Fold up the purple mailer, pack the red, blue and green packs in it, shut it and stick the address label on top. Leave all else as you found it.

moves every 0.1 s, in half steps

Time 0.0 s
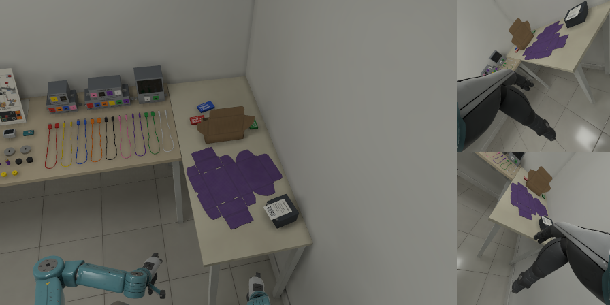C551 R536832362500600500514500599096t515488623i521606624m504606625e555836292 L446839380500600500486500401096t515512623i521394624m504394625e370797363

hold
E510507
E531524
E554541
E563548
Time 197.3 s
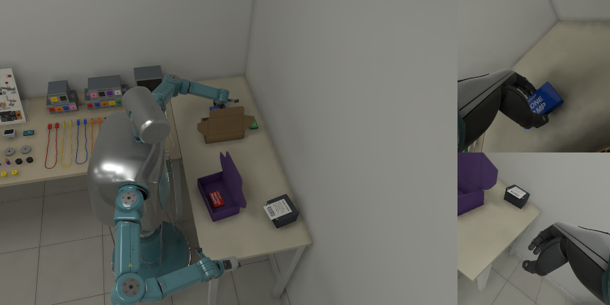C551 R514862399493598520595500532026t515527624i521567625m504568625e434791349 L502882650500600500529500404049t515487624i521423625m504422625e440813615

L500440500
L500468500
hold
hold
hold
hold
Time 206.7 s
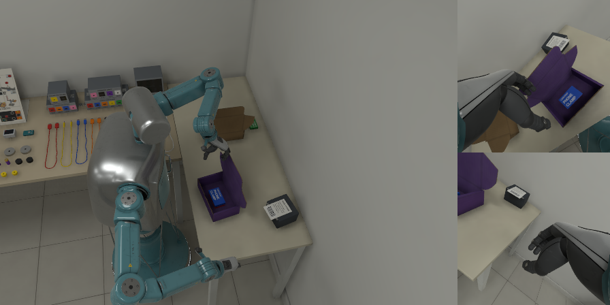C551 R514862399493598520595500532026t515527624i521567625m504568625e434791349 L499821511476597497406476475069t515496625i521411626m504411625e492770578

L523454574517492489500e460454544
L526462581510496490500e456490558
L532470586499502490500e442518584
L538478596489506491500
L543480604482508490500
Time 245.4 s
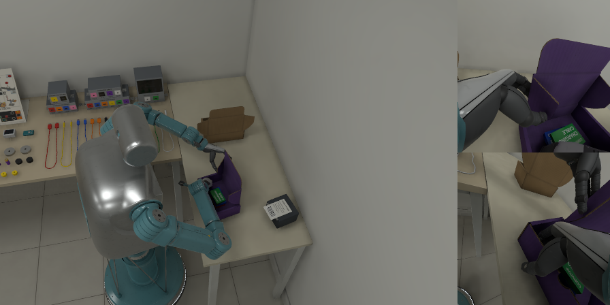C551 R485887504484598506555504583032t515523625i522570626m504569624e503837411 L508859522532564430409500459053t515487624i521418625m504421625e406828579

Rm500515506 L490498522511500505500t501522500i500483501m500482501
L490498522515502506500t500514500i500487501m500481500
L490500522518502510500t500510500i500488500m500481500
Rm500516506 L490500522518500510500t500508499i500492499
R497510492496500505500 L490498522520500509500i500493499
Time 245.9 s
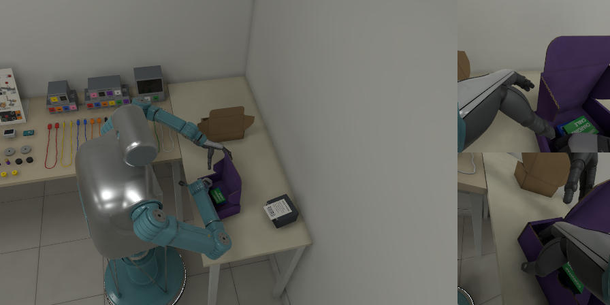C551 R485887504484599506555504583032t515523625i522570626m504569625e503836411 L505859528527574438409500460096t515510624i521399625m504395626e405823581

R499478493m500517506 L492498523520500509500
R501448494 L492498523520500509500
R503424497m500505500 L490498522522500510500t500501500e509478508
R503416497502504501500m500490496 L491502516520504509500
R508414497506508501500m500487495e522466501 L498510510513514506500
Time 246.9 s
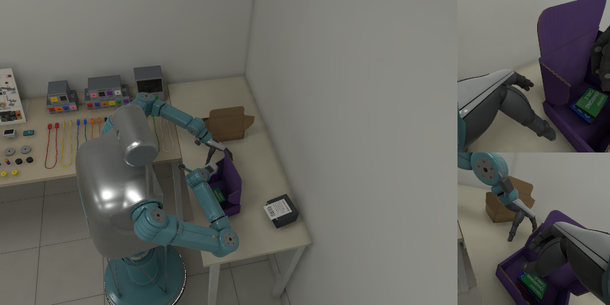C551 R490845504488593534574485565033t515523625i522570626m504571625e510828409 L504865533505588453401500488096t515512623i521394624m504393626e410817583

R524410506536532498500e502496505 L509524493503532499500
R524418504537532496500e500498509 L510524491503532499500
R526428505537534496500e496506514 L508524491502532501500
R525436507533528488500e494506513 L507522490497528501500
R525446509527514473500e499500506 L503522488491518500500
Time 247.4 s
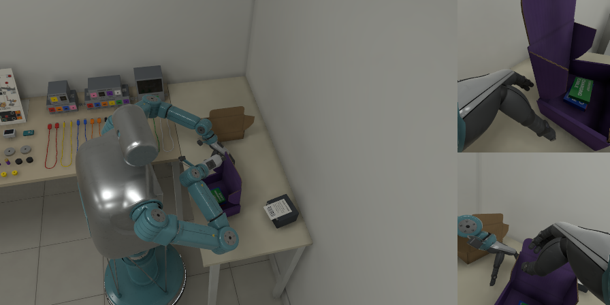C551 R498825507507578563586463536033t515523625i522570626m504571625e509828411 L506871531492588453401499515096t515512623i521394624m504393626e417818581

R526454511523506458500e504494495 L502520486486510503500
R528464510520504450500e504496486 L501520483484506502500
R528472510519502447500e500500480 L502518481484506502500
R529484513519500447500e498506475 L500520480483506504500
R531490514519500447500e498508475 L502518481483508504500
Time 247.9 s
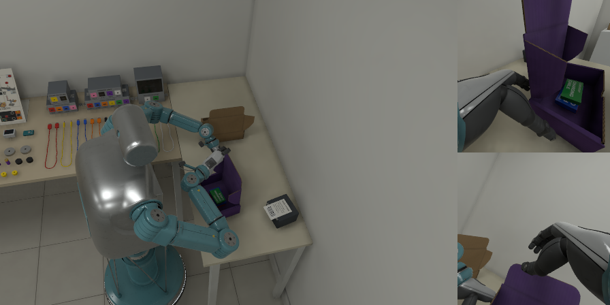C551 R506816510539555574561424524033t515523625i522570626m504571625e510827408 L506875526487580442402500521096t515512623i521394624m504393626e420824577

R532492512520502448500e497508477 L501520483485508504500
R530492511521502446500e495508481 L500516485488506502500
R530492511519500445500e495506487 L500508491493502501500
R525494509515500456500e497504492
R513498506508500477500
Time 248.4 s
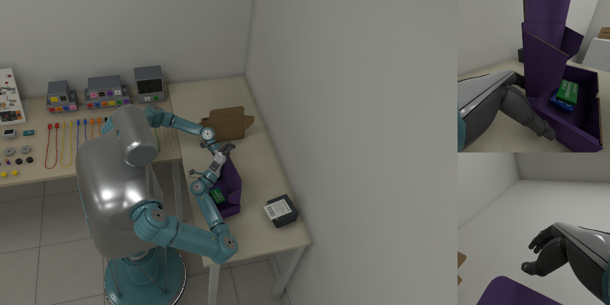C551 R514813513556524579525404511033t515523625i522570626m504571625e509829404 L505878523484575436403500525096t515512623i521394624m504393626e421828574

hold
hold
hold
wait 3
L498498499
hold
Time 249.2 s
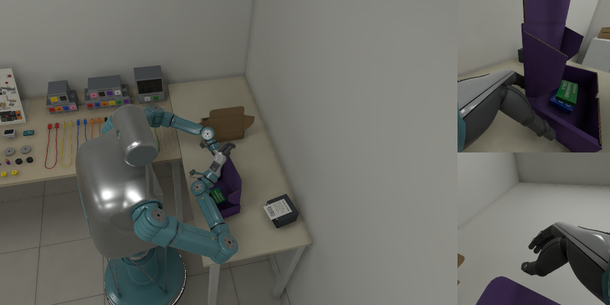C551 R514813513556521580522403510033t515523625i522570626m504571625e509829404 L505877523484575436403500524096t515512623i521394624m504393626e421827574

hold
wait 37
R514512504498500506500 L496500494
R525524509496502509500 L493502491498502499500
R521526507497502507500 L490502487
R506520502 L491502490497500501500
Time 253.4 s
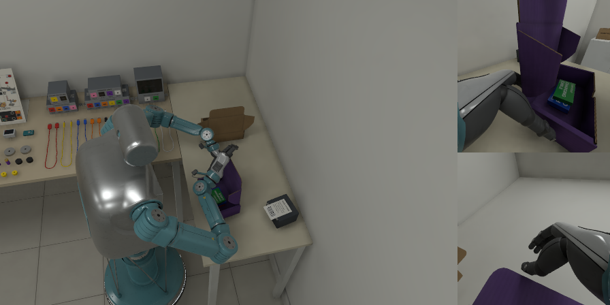C551 R518817514556525579527404512033t515523625i522570626m504571625e508830404 L504878521483575436403500525096t515512623i521394624m504393626e421828574

R493516497502500496500 L494500493
R485514494503500493500
R480514491504500491500
R476514490504500491500
R474514489505500489500t500495500e492510499
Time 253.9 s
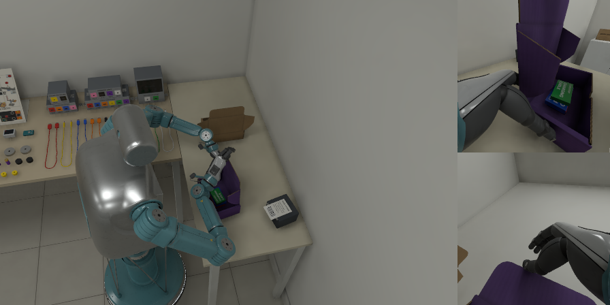C551 R514819513557520579522403509027t515528624i522570626m504571625e506833403 L503878520483574435403500525096t515512623i521394624m504393626e420828574

R474516491506500487500t500493501e492510499 Li501501500
R470520489506500487500t499491501e490514498
R468526488506500487500t499488502
R466534488504500486500t499486502
R466542488504500486500t499483502
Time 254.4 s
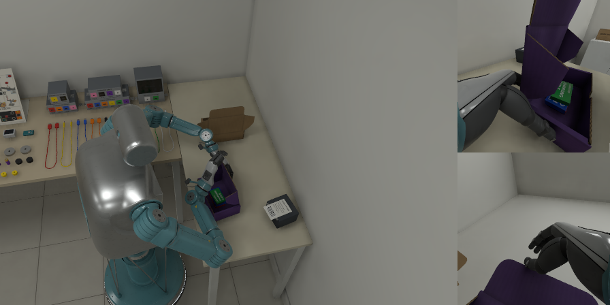C551 R506822509559508580509400503021t516535622i522570626m504571625e504836403 L503878520483574435403500525096t515512623i521394624m504393626e420828574

R474550491t499478503 Li501502501
R485556495497500503500t499474503
R502548501490500524500t498472503e489512495 Li501503501
R515534506482500542500t499476501e498502495 Li501504501
R522522510478500551500e504494495 L498500499i501505501
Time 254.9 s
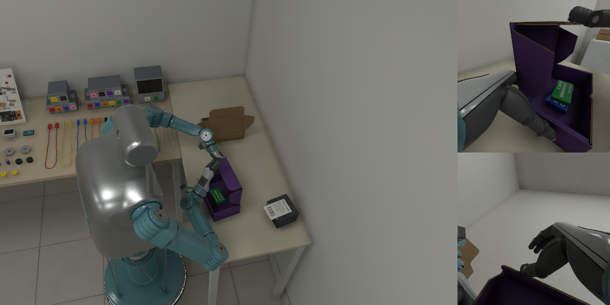C551 R503833508558519579521402509040t515515625i522570626m504571625e500840401 L504878520483574435403500525096t515512623i521394624m504393626e420828574

R524514510477500553500t499491500e507490499 L498500499500502500500i501506501
R524508510477500553500t499497500e514484504 Li500508502
R522504510475500552500t499500501e518480510 Li500510503
R520504509475500552500t498504501e522474514 Li500511504
R520506509477500553500t498506501e523470517 Li500512503
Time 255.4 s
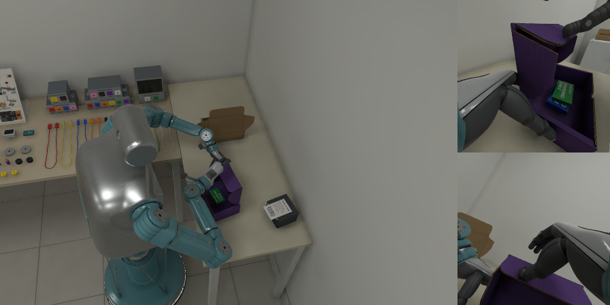C551 R508836510539559571562427527044t516512625i522570626m504571625e504835403 L503877520483574435403500525096t515512623i521399626m504393626e420828574

R520508509477500553500t498507500e524468519 Li500508502
R518510508477500553500t498507499e524466521
R516510509477500553500t497506499e524464521 Li500503500
R514512508477500553500t497505499 Li500502500
R513512506475500552500t498504499
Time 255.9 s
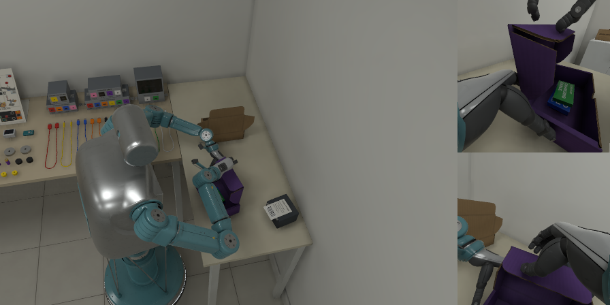C551 R511838511508581558586465537035t515520625i522570626m504571625e510827408 L503877520483574435403500525096t515512623i521403626m504393626e420828574

R510516502475500552500t498504499 Li500503501
R504526502475500552500t498504499
R496538498476500551500m499499502
R482548492t500503500i499498500m499503503e497504501 Li500503500
R470554485495500507500t501506499i499496499m499508505e491520485 Li500502500
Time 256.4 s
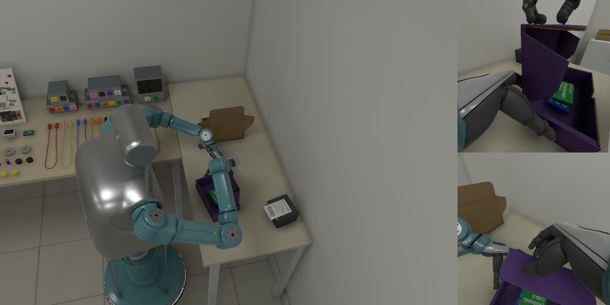C551 R511839512471586543591510540026t514524624i522570626m505559619e513821413 L503877520483574435403500525096t515512623i521402626m504393626e420828574

R461560479504502486500t501504499i500497499 L502502501
R454540480511500474500t498499500i500502500 Li500501500
R450540479516500463500
R450542479519500456500t497496501
R448542480521500452500m500499501
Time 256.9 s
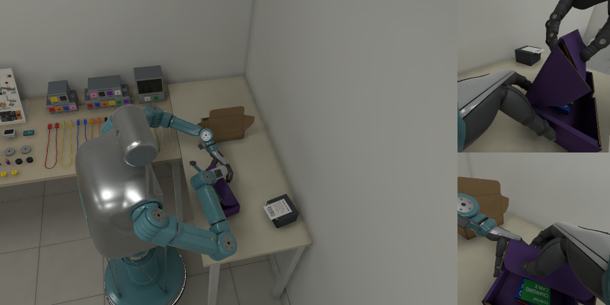C551 R500850506492586551591486539033t516523624i521570625m504572625e507832406 L503878520483574435403500525096t515512623i521403626m504393626e420828574

R452538481520500454500m499498501e461550474 Li500502501
R468526488514500469500t497500500
R485514495t498501500
Rt498502500m500496499
R497504501
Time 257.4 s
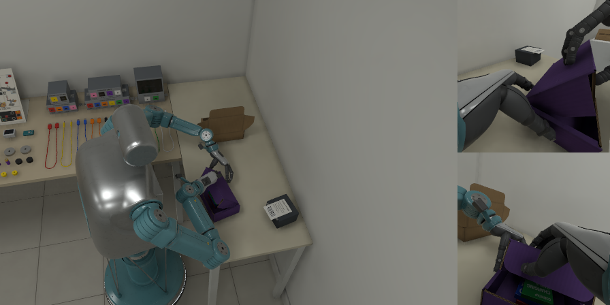C551 R494855504510581558585463536036t515521625i521570625m503572626e502838402 L503878520483574435403500525096t515512623i521403627m504393626e420828574

Rt498503500 Li501501500
R493510497505496493500t499504500m501496499 Li501500500
R481522489510492482500
R470534485514490473500t499505499m501496498 Li500499500
R470536485515492471500e473524471 Li500499499
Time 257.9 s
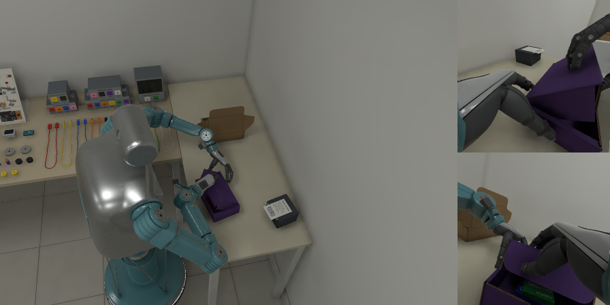C551 R492858502516576563579452537035t515521625i521570625m504572626e499841398 L503878520483574435403500525096t515512623i521403626m504393626e420828574

R473536486513494471500t498505499m500495498e475522478
R479536489514496473500m500494498e472522484 Li500494499
R480532491507498488500t498505499m500493498e479516489 Li500493499
R479522493496500509500i500499500 Li500494499
R483514495486500527500t499506499m500492498 Li500497499
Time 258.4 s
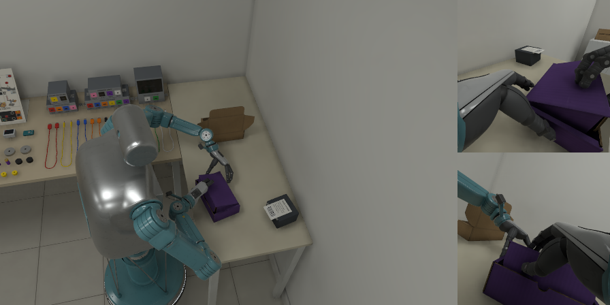C551 R487866500525569568571440535035t514522625i521571625m504573626e494845395 L503878520483574435403500525096t515512623i521395625m504393626e420828574

R488510497483500534500m500492498
R494510498483498534500m500492498
R496510498483498534500t501502499e520484509
R498510499482500536500t501498500m500496499e523480512
R499510502482500536500t501496501m500498500
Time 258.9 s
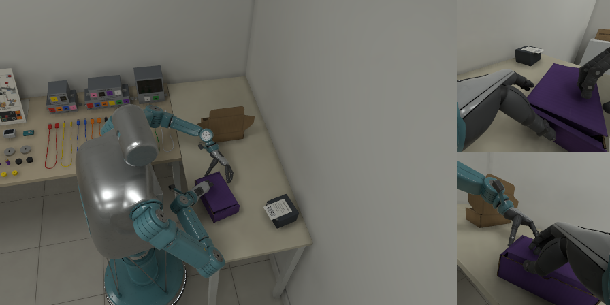C551 R485868499504581558584466542026t514528624i521570625m504566624e497842396 L503878520483574435403500525096t515512623i521396625m504393626e420828574

R502510501483500534500t501496501m501500500
R504512502481500533500m500501501
R504510502486500527500m500502500
R502506501494500515500m499502501
Rm499503501
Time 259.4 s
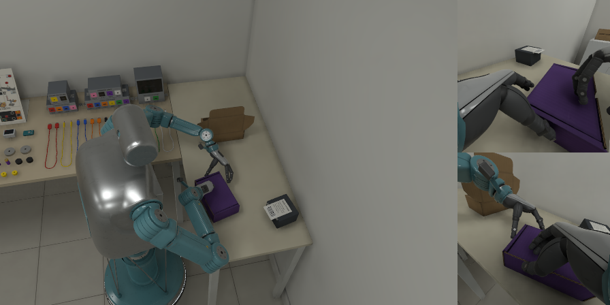C551 R485871499481586547589496545030t515524624i521570625m505567624e501839398 L503878520483574435403500525096t515512623i521396625m504393626e420828574

R500502500
Rm500503501
Rm500504501
hold
Rm500505502
hold
R500500500m499505502 L499496502t500497501i500503501m500503500
R497478497m499506502 L492476509500494500500t500492502i500508501m500509500
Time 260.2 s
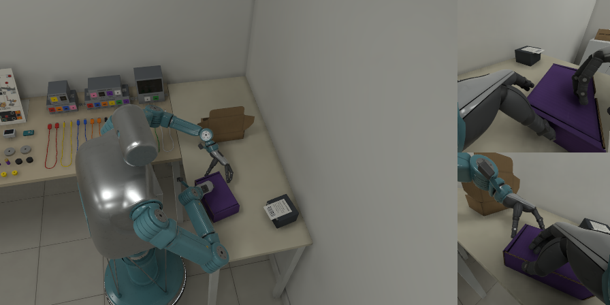C551 R484870499480586546589497545032t515524624i521570625m504570625e501839399 L503877520483574435403500525096t515511623i521398625m504395626e420828574

R497456492499498497500e515482505 L486454518500490500500t500489501i500511500m500512499e473468532
R517452481501500487500m501500500e520474489 L478448521508494497500t500489501m500511500
R544464469503504477500m501497499e517474466 L471454516519504497500t500489500i500504498m500512500
R568476458505506467500e510474446 L465462511530514496500t500490500i500506499m500512500
R582480451507506464500 L459468508540522493500t500490500i500511500m500512500
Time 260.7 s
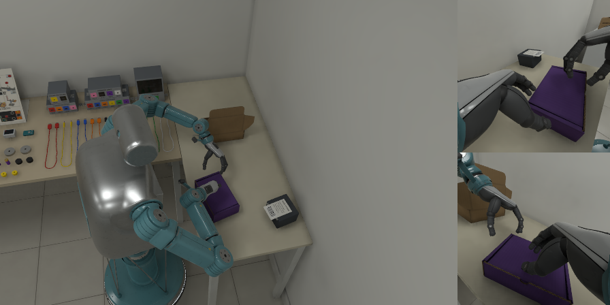C551 R495861492497587549588480542032t515523624i521570625m504571625e504833393 L496866525485584448404499527067t516494625i521411625m504414625e414818582

R588482449506508461500 L457472508546526494500t500490500i500512500m500505500
R590484449506508461500 L456474505546528494500t500497500i500505500m500505500
R589484451506508461500e493472436 L456476505546528494500t500498500i500503500
R589484451506508461500e491470440 L456476505546528494500t500498500
R589486451507510459500e487474444 L456476505546526494500t500497500i500504500
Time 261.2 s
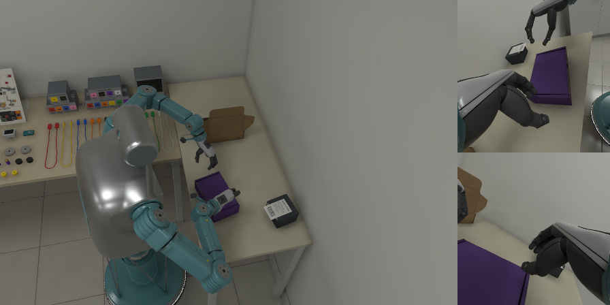C551 R519856479530580552578448535032t515523624i521570625m504571625e503826375 L485859528483598492413489547052t516488625i521420625m504420625e413808586

R590486449507508459500 L459478504544524495500t500499500i500501500
R590486449506508461500 L473488501528516497500t500498500i500502500m500501500
R591486450506508461500 Lt500499500i500499500m499500500
R589486451506508461500 Lm499500500
R583486453507508464500e493490482 L500500500m500499500
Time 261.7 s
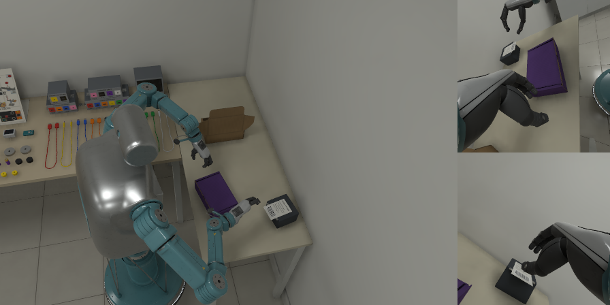C551 R542852467556563553560424527032t515523624i521570625m504571625e498821364 L480857530486598509417483553049t516486625i521422625m504421625e413804586

R552492470503506477500
R520496489502502490500 Lm501500500
hold
hold
hold
R507534503
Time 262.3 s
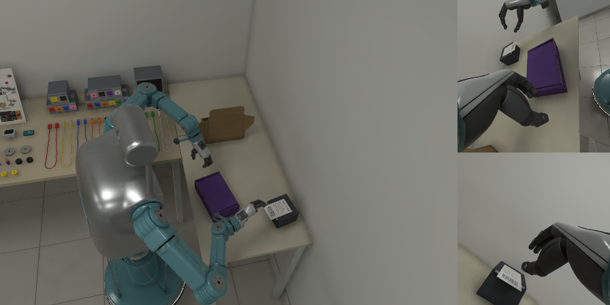C551 R549850463564556553552418524032t515523624i521570625m504571625e498821363 L480857529485598509417483553050t516486625i521421625m504421625e413804586

R513568506
R517584505
R517578505
R525566509e504526532
R531550514
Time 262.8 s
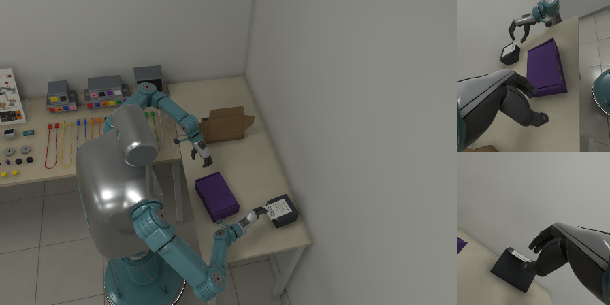C551 R553869465564556553552418524032t515523624i521570625m504571625e497829370 L480857529485598509417483553050t516486625i521421625m504421625e413804586

R540528518
R541514520
R540502519
R532500516
R518500508
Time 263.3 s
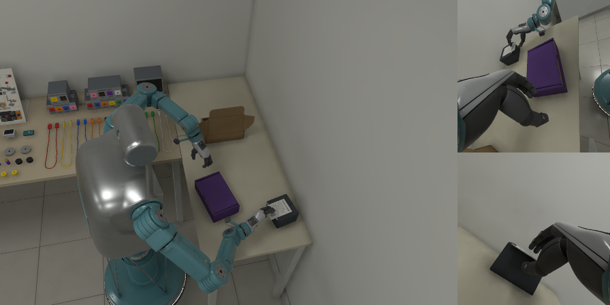C551 R562872469564556553552418524032t515523624i521570625m504571625e500832378 L480857529485598509417483553050t516486625i521421625m504421625e413804586

R506500502
hold
hold
Rt500505500i500495500m500495500
hold
Rt500505500i500494500m500495500
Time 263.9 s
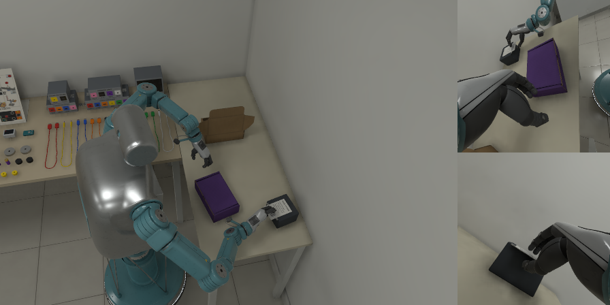C551 R564872470564556553552418524025t515527624i521567626m504567625e500832378 L480857529485598509417483553050t516486625i521421625m504421625e413804586

Rt500505500i500494500m500495500
Rt500504500i500494500m500495500
Rt500504500i500494500m500495500
Rt500505500i500494500m500495500
Ri500494500m500495500
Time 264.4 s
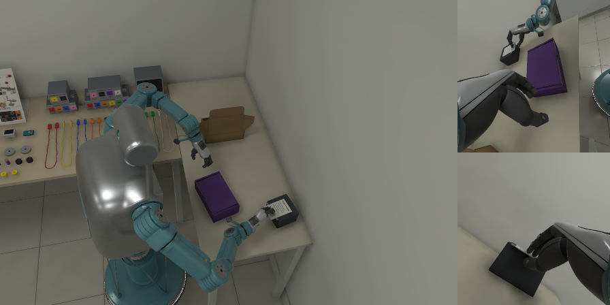C551 R564872470564556553552418524010t515534625i521557626m505560626e500832378 L480857529485598509417483553050t516486625i521421625m504421625e413804586

Rt500505500i500494500m500495500
Rt500505500i500494500m500500499
Rt500505500i500499499
Rt500506500
R502502501t500503499i500494498m500499500
